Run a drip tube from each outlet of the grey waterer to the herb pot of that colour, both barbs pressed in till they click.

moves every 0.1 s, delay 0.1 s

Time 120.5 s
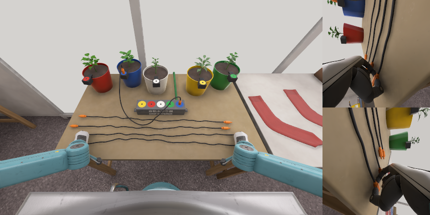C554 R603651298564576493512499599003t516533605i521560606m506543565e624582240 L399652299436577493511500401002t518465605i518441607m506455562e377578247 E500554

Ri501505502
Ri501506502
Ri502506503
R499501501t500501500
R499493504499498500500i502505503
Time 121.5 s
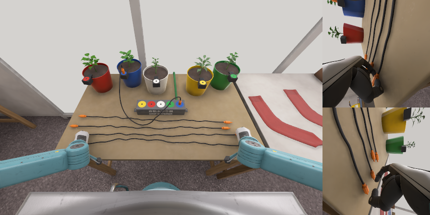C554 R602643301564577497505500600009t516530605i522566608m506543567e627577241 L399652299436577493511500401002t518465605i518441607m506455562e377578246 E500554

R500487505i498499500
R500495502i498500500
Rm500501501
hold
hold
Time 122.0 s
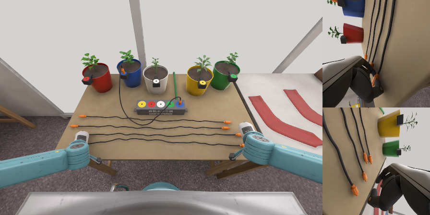C554 R602637304564577500500500600010t518529606i518565608m506543574e628573241 L399652299436577493511500401002t518465605i518441607m506455562e377578246 E500554

R500507496
R500514491500501500500
R500524488
R500531488499501500500
R499525492
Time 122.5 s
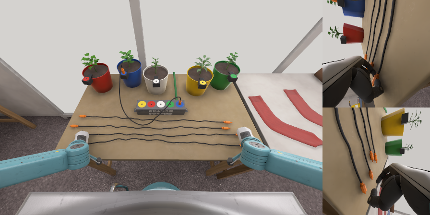C554 R602644300564577499501500600010t518529606i518565608m506544574e628575240 L399652299436577493511500401002t518465605i518441607m506455562e377578246 E500554

R499514497500501500500
R500509499
R500508498
R500507499
R500505500
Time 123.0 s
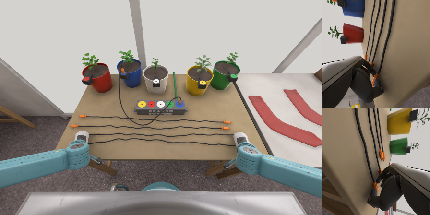C554 R602651298564577498502500600010t518529606i518565608m506544574e625580238 L399652299436577493511500401002t518465605i518441607m506455562e377578246 E500554

R500503500500501500500
Re500500503
hold
Rt500505501i500496501
hold
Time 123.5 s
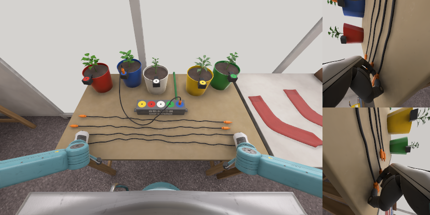C554 R603652298564577498503500600010t517530606i518565607m506544574e625580239 L399652299436577493511500401002t518465605i518441607m506455562e377578246 E500554

Ri501495500
Rt501502500i501495500
Rt501500500i501495500
Rt501499499i500497499
Rt501506496i501493496m500500498
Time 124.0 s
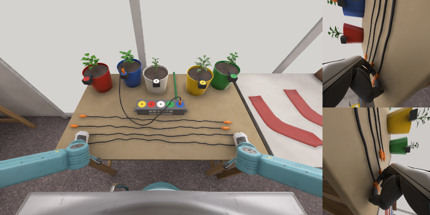C554 R602651299564577499503499600004t517534607i518561608m506544574e625580239 L399652299436577493511500401002t518465605i518441607m506455562e377578246 E500554

Rt502512493i502488493m500500497
Rt502513493i503487493m500500497
Rt502514493i503486493m500500497
Rm500500497
Ri499486493m500500497
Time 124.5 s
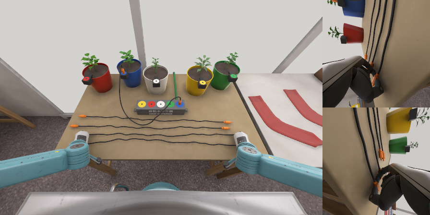C554 R603651299565576499504499600001t517535605i523559607m506544570e625580239 L399652299436577493511500401002t518465605i518441607m506455562e377578247 E500554

Rm500500497
hold
Rm500500497
L500500501
R496504496i495489494m500500497 L500496502
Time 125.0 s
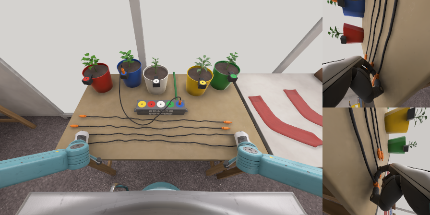C554 R603650299564577500504497600000t516536604i526557607m506544565e626579239 L399652299436577493511500401002t518465605i518441607m506455562e377578247 E500554

R496499496 L502490505
R497488500499500502500 L508480510501500497500t501491496i502512493
R496475505502501507500t503509496i501488493m500501499 L515471515502499493500t501495498i502508496
R491466509504504515500t502505498i501492495 L528466521504498485500t501496498i502507496
R486460514507506521500t501504498i500493495 L541465525505497478500i501507496
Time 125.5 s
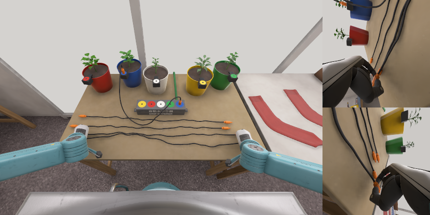C554 R601644299558582499505497600002t517535605i520559608m506545563e627576239 L404642304442582494512501401002t518466606i519441608m506455562e376575248 E500554

R481460519508507525500i500493496 L550468527506497474500
R478463521509507526500i501493496 L553472527506498473500e508504517
R476467522509507526500 L555477526506498473500t500494498e512509518
R475469524509507526500 L557481526506497474500t500493497i502509495e516514519
R474472525509507526500t499505498 L558485525506497474500t500491496i502510494e519517517
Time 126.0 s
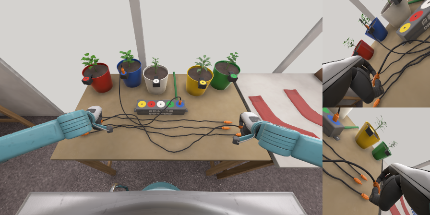C554 R588625310516598509521488597003t517534606i518559608m506545562e633563239 L433627318486599502518504402003t518466606i518441607m506455562e379576255 E500554

R473474526509508526500t499506497i502492495 L558488525506497473500t501489495i503512493e521519515
R471476526509507526500t499508496i502491494 L558491524507497473500t501488494i503513492e524522513
R471478527509507526500t500509496i502489494 L559494524507497474500t501486494i501514491e527524511
R471480527509507526500t501510495i502488493 L559497525507497474500
R471481527509507526500t502512494i503487492e490520509 L559500525507498473500t502487494i500514491
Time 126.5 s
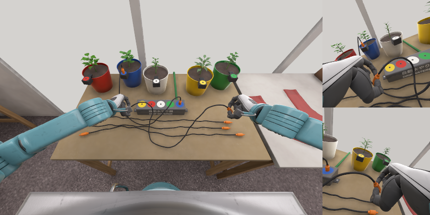C554 R573612323476594523538487591002t515535605i518559607m506545562e632565242 L463622331529595512525505403002t518466605i521442608m506455562e392587264 E500554

R473485524509507526500t502513493i503485490e490521506 L553504521507498473500
R476488521509508526500e489523502 L544506519507497474500
R481493517509507524500t502512494 L535509515506497475500
R486495514508506522500t502508497i501489493 L527511512506497477500
R491498509506505516500t503503499i500493496 L517510508504498483500
